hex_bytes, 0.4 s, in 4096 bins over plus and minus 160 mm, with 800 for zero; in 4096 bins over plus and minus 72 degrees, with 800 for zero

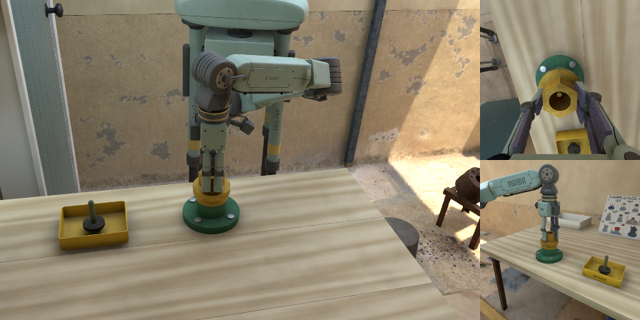R -30 617 900, 0 100 0, 8 0 -100, 50. Camera 728, 3 54 84, 100 -5 0

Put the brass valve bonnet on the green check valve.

803807892800800800AAC
